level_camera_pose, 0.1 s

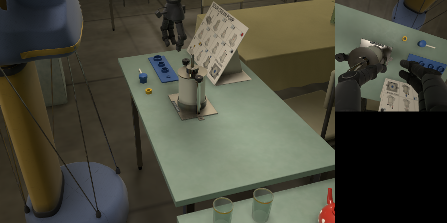R 10 626 1469, -1 100 0, -48 -1 88, 43, tips 0 -34 176, 15 32 178, -15 32 178. Base. Camera 876, -2 55 84, 100 3 0
R503656617499600500452499588043t500500500i500500500m500500500 B500500500

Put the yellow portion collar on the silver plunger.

R495663618499600500428499570043m500501500
